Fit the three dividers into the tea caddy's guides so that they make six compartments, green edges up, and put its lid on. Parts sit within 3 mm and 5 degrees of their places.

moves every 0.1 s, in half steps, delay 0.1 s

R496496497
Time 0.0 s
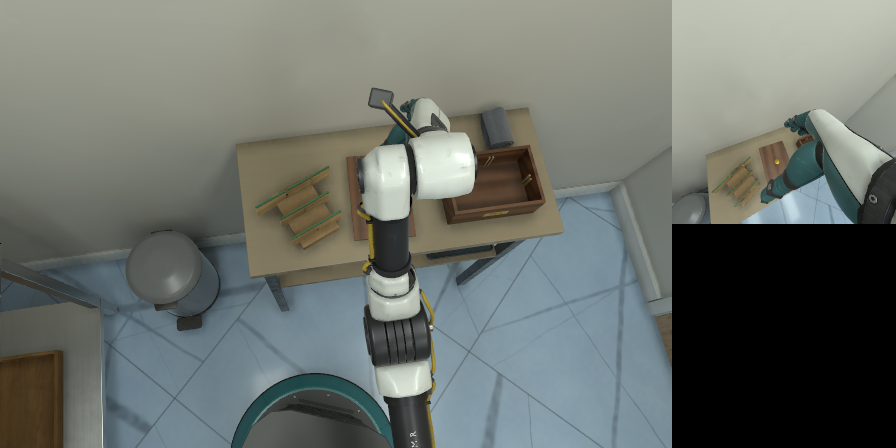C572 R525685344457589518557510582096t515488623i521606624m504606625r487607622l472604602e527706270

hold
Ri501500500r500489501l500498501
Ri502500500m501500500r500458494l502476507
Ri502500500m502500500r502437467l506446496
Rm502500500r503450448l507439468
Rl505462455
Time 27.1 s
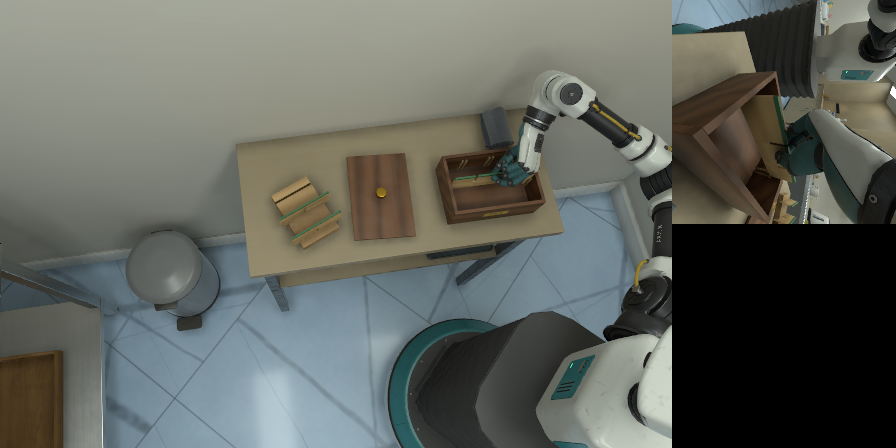C572 R601783369435574481529501404000t516542623i521557625m504556623r490540566l479539560e683752352

hold
R501510496
R501524496502498498500
R498532498
R498532498
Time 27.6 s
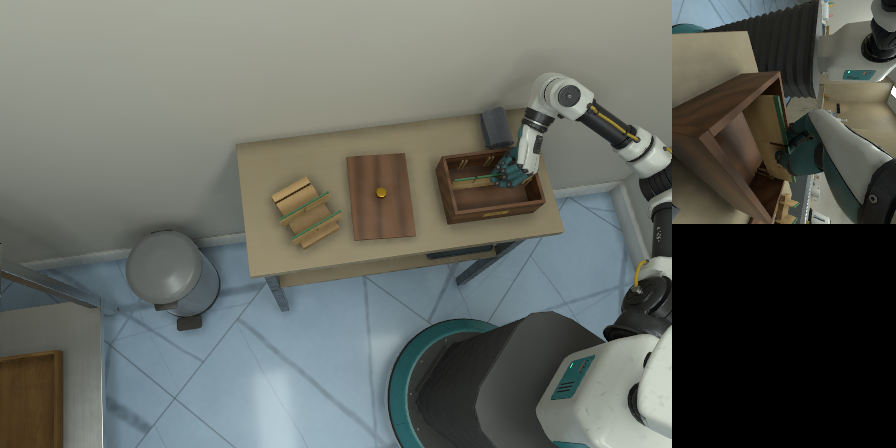C572 R601786369435574481529501404000t516542623i521557625m504556623r490540566l479539560e683753352

R500528498
R503524496
R501516496
R501512496
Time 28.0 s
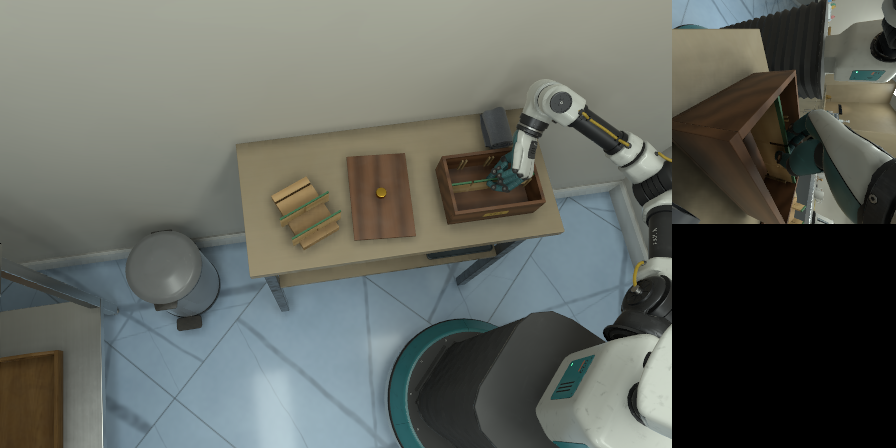C572 R601792369436574481529501404000t516542623i521557625m504556623r490540566l479539560e682758351

R500506498
hold
hold
hold
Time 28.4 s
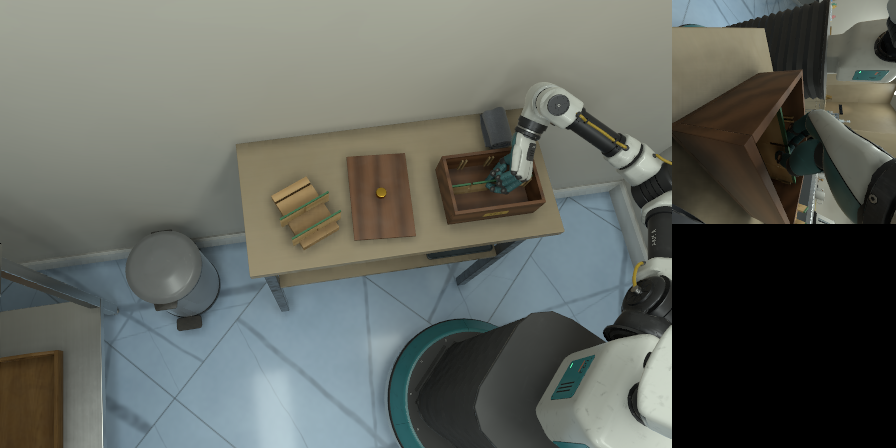C572 R601794369436574481529501404000t516542623i521557625m504556623r490540566l479539560e682759350

Rt501505498i500498499m500498499
Rt501500500i500499500m500499500
Rt500498500i500502500m500502500
Rt500496500i499504500m500505500
Rt500496500i499504500
Rt500494500i500503500
Rt500494500i502501500m501500501
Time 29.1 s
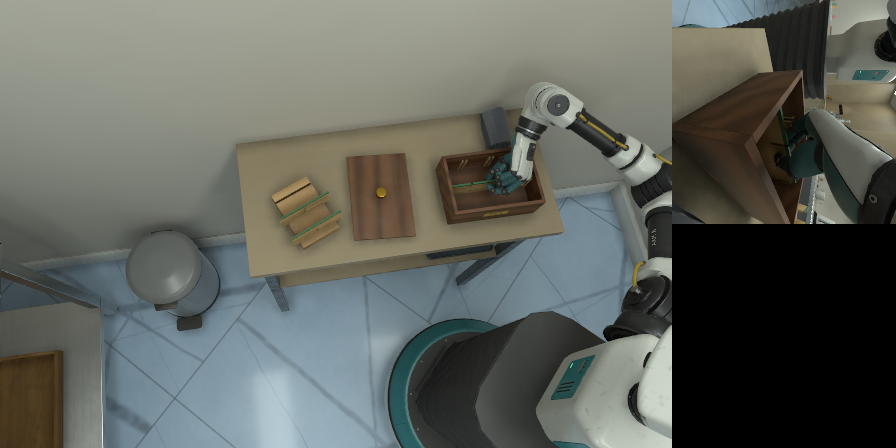C572 R601794369436574481529501404009t516537624i520562625m504560623r490540566l479539560e682759350

R498488498t500495501i503501500m502501502
R498472498
R500454498m501502501
R501442496t500499500i501500500m501501500
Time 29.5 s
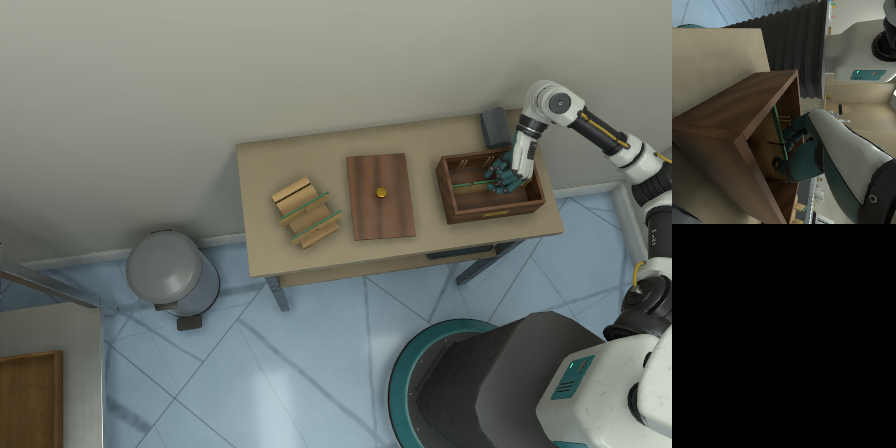C572 R601792369436574481529501404016t515532624i523563625m505562625r490540566l479539560e682758351

R501440496
R501450496
R500466498
R500482498
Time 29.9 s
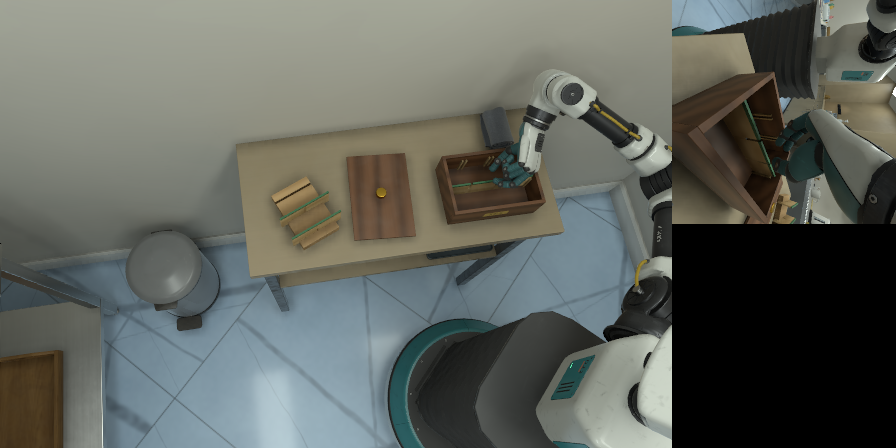C572 R601781369436574481529501404017t515531624i524563625m506562625r490540566l479539560e683752352

hold
hold
hold
B500502499
B499510495
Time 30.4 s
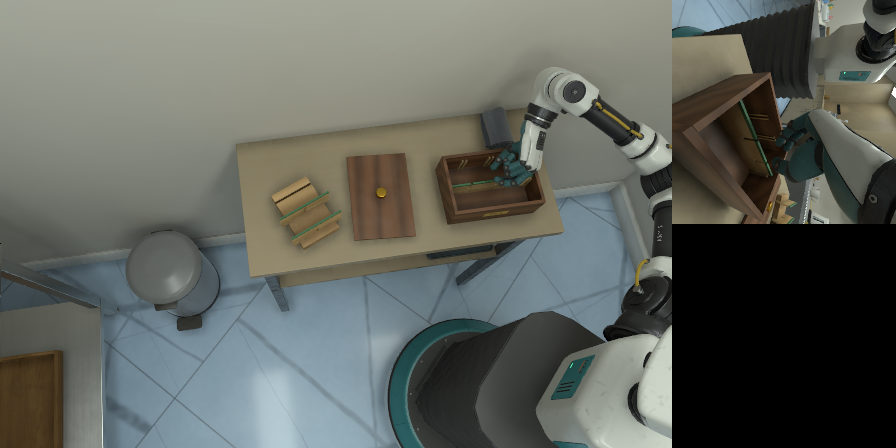C572 R601780369436574481529501404017t515531624i524563625m506562625r490540566l479539560e683751353

B499522489
B498534484
B498545479
B498554475
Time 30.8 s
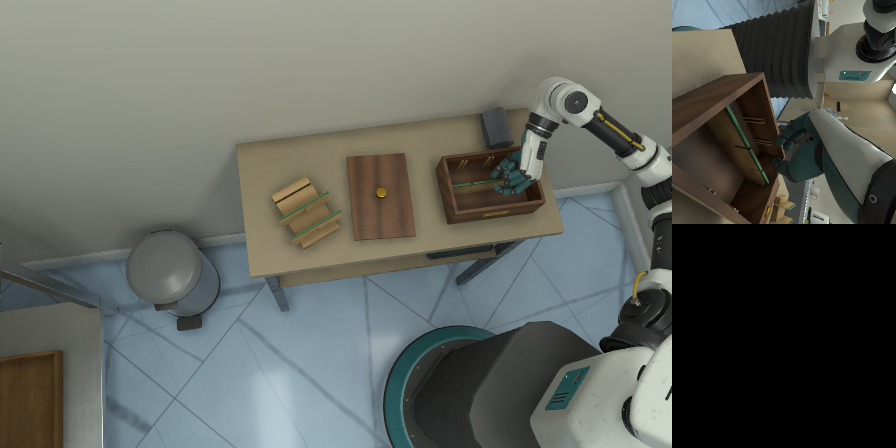C572 R600781362435574483526501404017t515531624i524563625m506562625r490540566l479539560e682751345

B498561471
B498565468
B498569467
B498570466
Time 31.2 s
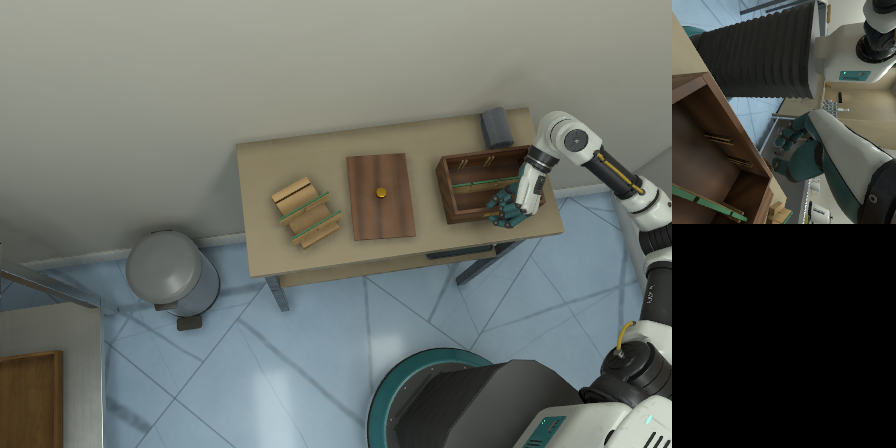C572 R596780343434574489518501402017t515531624i524563625m506562625r490540566l479539560e676751320

B498569467
B498565469
B498560471
B498552474
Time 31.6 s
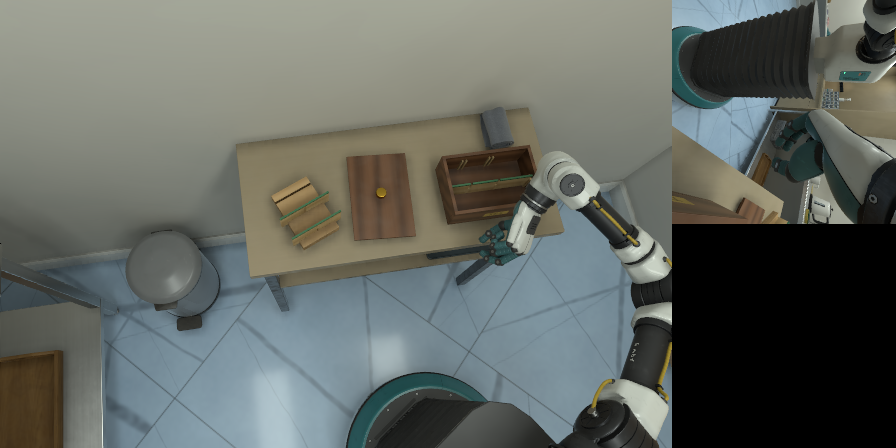C572 R589780323433574495509501400017t515531624i524563625m506562625r490540566l479539560e667751293

B498542479
B498532485
B499521490
B499509496
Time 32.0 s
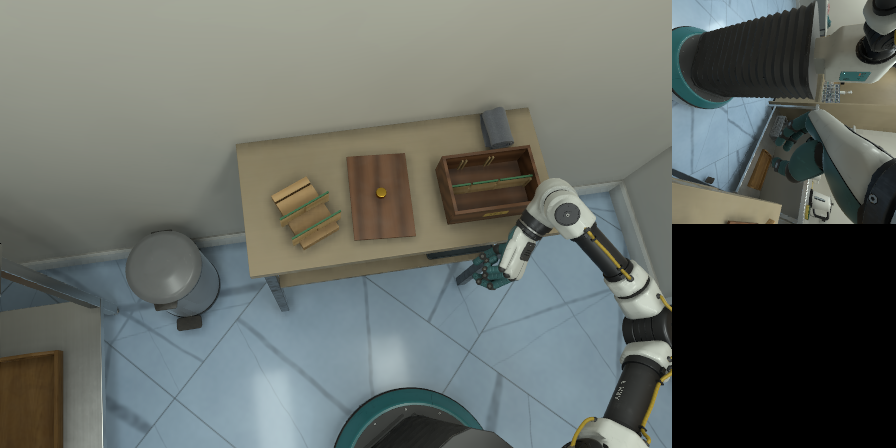C572 R585780311433574499503501400017t515531624i524563625m506562625r490540566l479539560e660751275

hold
R500498500
hold
R493494494500500500500
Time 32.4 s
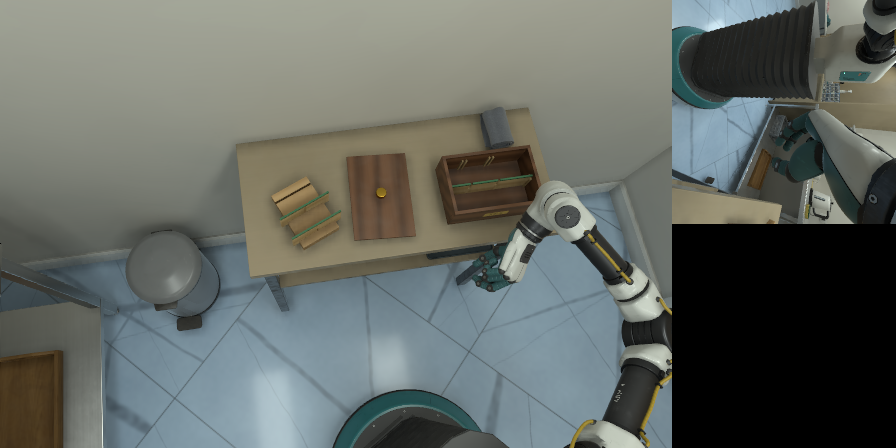C572 R585781311433574499503501400017t515531624i524563625m506562625r490540566l479539560e659751273

hold
hold
hold
hold
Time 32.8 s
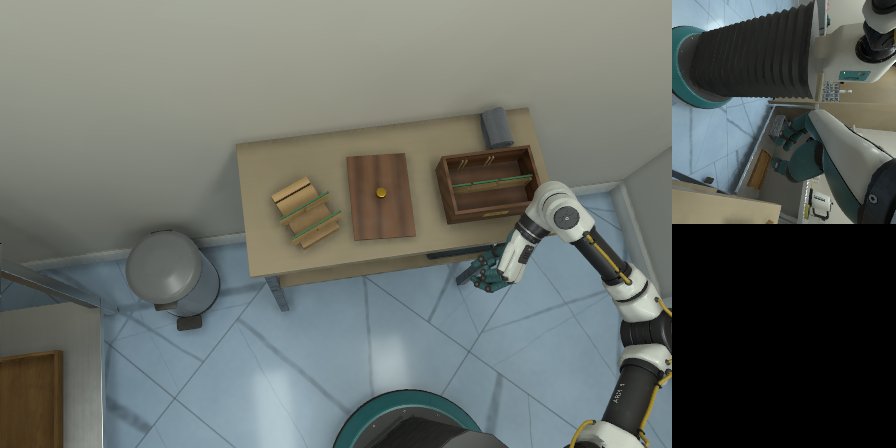C572 R584780310433574499503501400017t515531624i524563625m506562625r490540566l479539560e658752273

R481496504496506499500
R459496510491514496500
R438496516485522495500
R432496521481528494500
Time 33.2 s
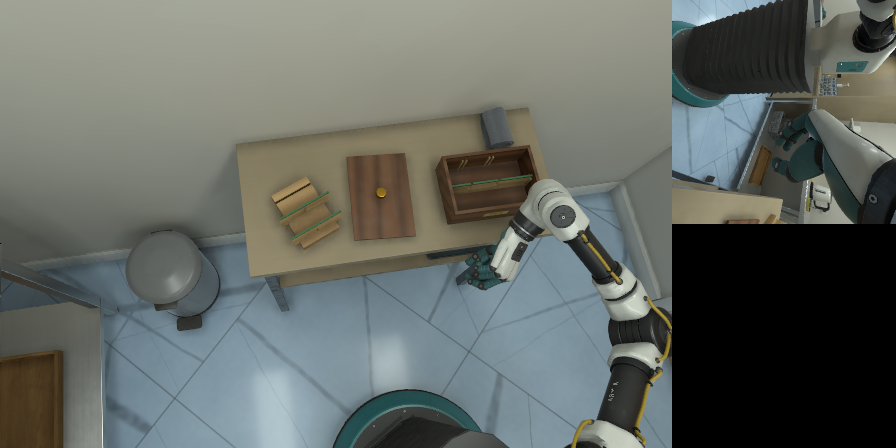C572 R580780312434575500497497400017t515531624i524563625m506562625r490540566l479539560e655756274

R432496521479530494500
R437496520477532493500
R439496518477532493500
R443494517476532495500
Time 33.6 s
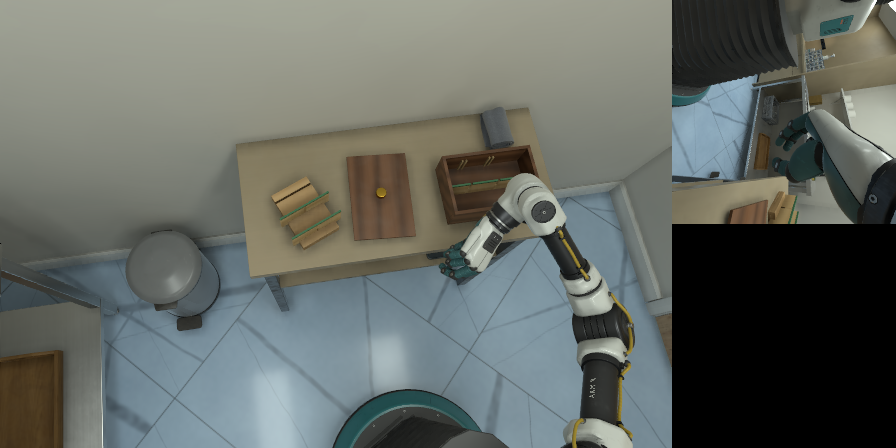C572 R567780317438578501476482405017t515531624i524563625m506562625r490540566l479539560e641767278

R446494515478532496500
R448496514479532494500
R450496514479532494500
R450496514479532494500
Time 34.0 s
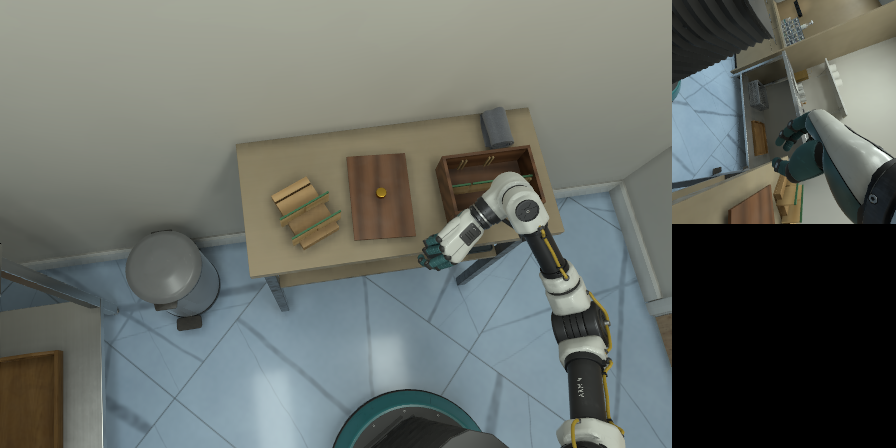C572 R556780321442581502455469416017t515531624i524563625m506562625r490540566l479539560e632772279

R452494515479534494500
R452494513477532493500
R456494513477532493500
R454496513479532494500
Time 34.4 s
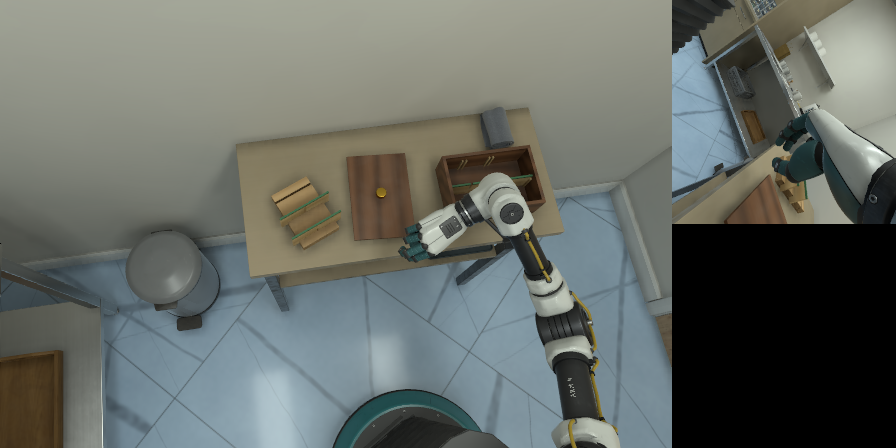C572 R547780324446584501437460434017t515531624i524563625m506562625r490540566l479539560e625775279

R456496513479532494500
R454496513479532494500
R456494513479532494500
R455496511479532494500
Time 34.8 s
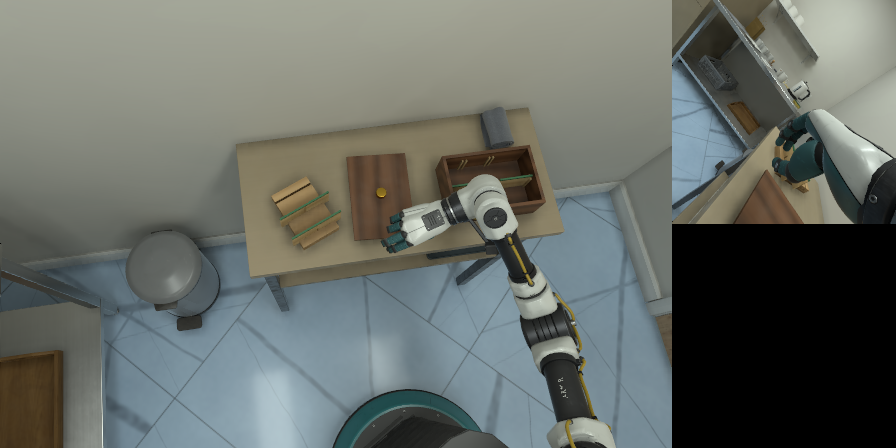C572 R538780327450587499422455456017t515531624i524563625m506562625r490540566l479539560e618778278

R457496512479532494500
R456496513477532493500
R456494513479532494500
R456494513479532494500
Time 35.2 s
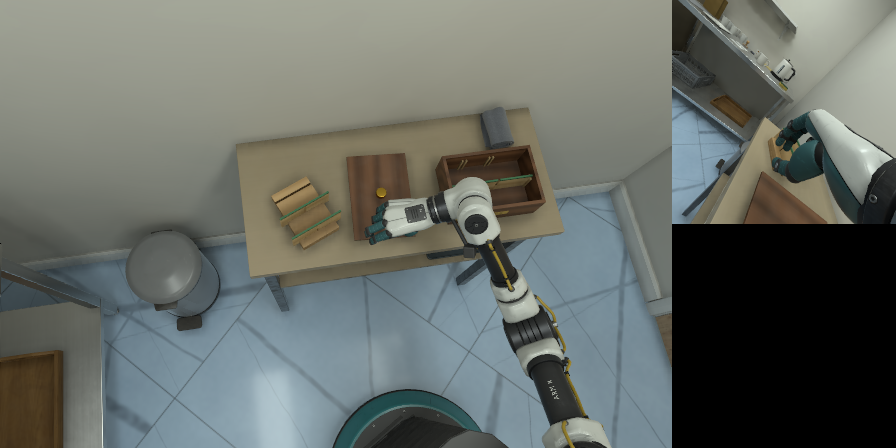C572 R530780330454588495413453482017t515531624i524563625m506562625r490540566l479539560e610781277

R457496512479532494500
R456496513477532493500
R456496513477532493500
R454496513479532492500
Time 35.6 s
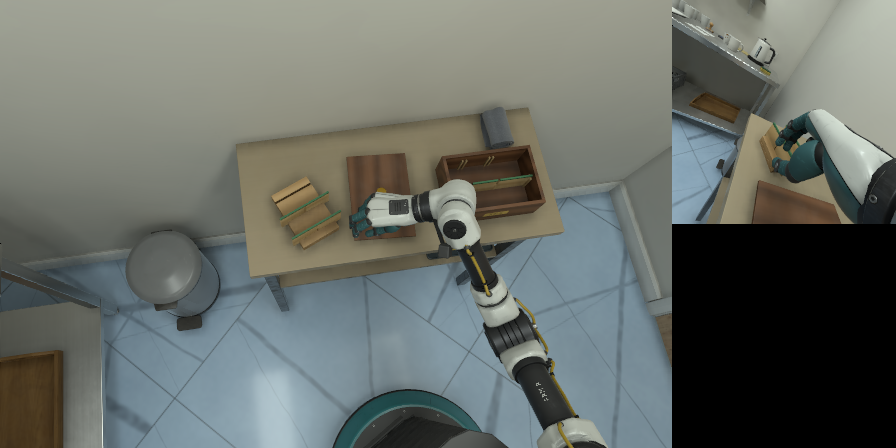C572 R521780333456589491410457508017t515531624i524563625m506562625r490540566l479539560e600782276

R454496513479532492500
R452496513479532494500
R454496515479532494500
R452496515479534494500
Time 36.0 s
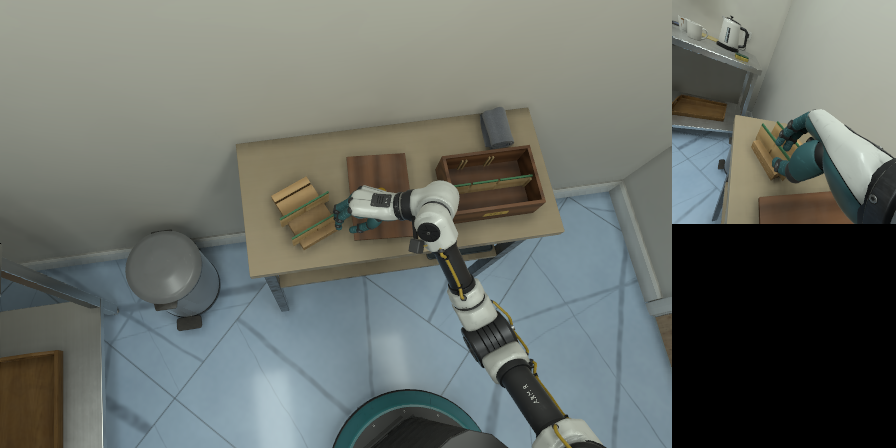C572 R512780337458590486413464534017t515531624i524563625m506562625r490540566l479539560e588782274

R452496517479532492500
R447496518477532491500
R439496520479532494500
R432498521479532494500
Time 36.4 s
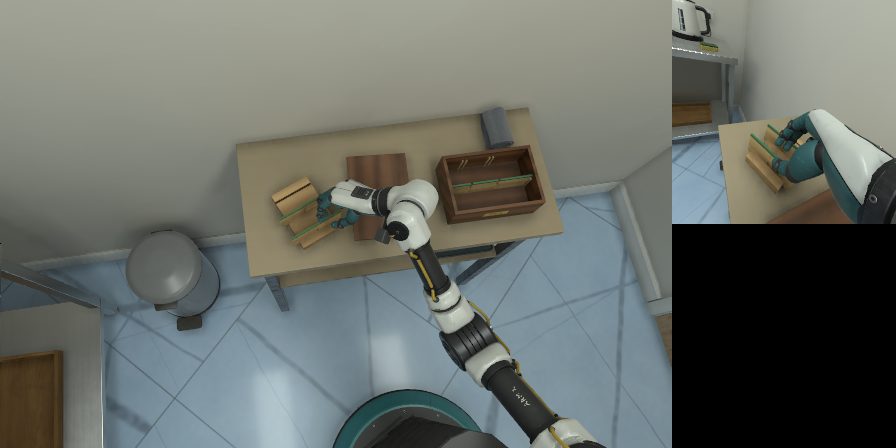C572 R502780341459589481422476558017t515531624i524563625m506562625r490540566l479539560e575777273

R430502520479532494500
R434506521479532492500
R443512519481530492500
R452514515483528494500
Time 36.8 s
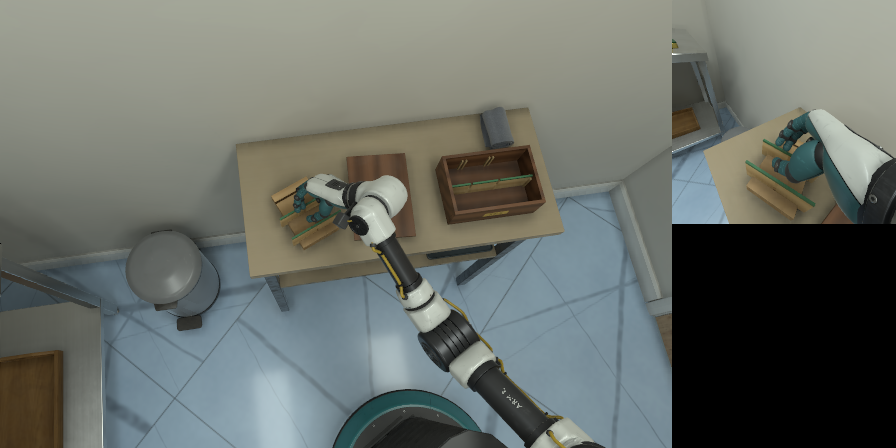C572 R488781345459588476436490576017t515531624i524563625m506562625r490540566l479539560e563768272

R467514510487522495500
R478512506491518496500
R489504502494510499500
hold
